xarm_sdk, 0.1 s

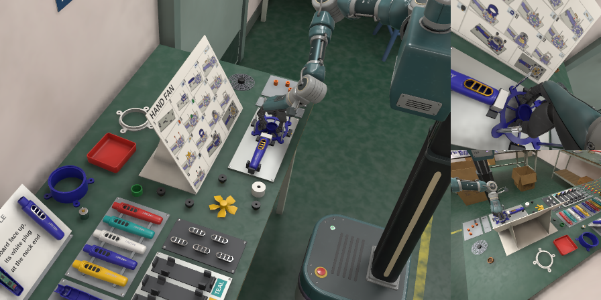R 426 -24 776, 0 0 -100, 99 -16 0, 34, tips 16 20 124, 24 67 126, 6 71 126, -10 40 62, -21 40 55. Base. Camera 197 1239 1963, 20 -67 -72, -94 -34 5
arm.set_servo_cartesian([426.0, -24.3, 776.2, -179.9, -0.1, 80.7])
arm.set_gripper_position(297)
arm.move_thumb(15.6, 20.3, 124.4)
arm.move_index(23.8, 66.5, 126.1)
arm.move_middle(5.7, 71.2, 125.7)
arm.move_ring(-9.7, 40.1, 61.8)
arm.move_little(-20.9, 39.8, 55.5)
base.move(0.0, 0.0, 0.0)

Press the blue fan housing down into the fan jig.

arm.set_servo_cartesian([426.1, -24.3, 779.0, -179.9, -0.2, 80.8])
arm.set_gripper_position(164)
arm.move_thumb(15.4, 27.9, 123.3)
arm.move_index(22.8, 60.6, 124.8)
arm.move_middle(6.6, 65.5, 123.5)
arm.move_ring(-9.7, 40.1, 58.8)
arm.move_little(-20.9, 39.8, 53.5)
base.move(0.0, 0.1, 0.0)
